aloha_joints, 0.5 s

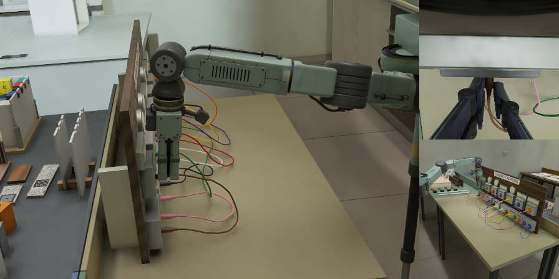R joints -51 109 89 61 -105 -94 -13, 846 204 183, 11 0 -99, 2 -100 0, 11. Torso joints 619. Base. Camera 813 1271 723, -5 -91 -41, -99 9 -7
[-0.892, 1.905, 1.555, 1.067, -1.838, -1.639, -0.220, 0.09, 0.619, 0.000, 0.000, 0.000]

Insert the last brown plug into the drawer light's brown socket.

[-0.895, 1.905, 1.554, 1.071, -1.839, -1.639, -0.221, 0.30, 0.619, 0.000, 0.000, 0.000]
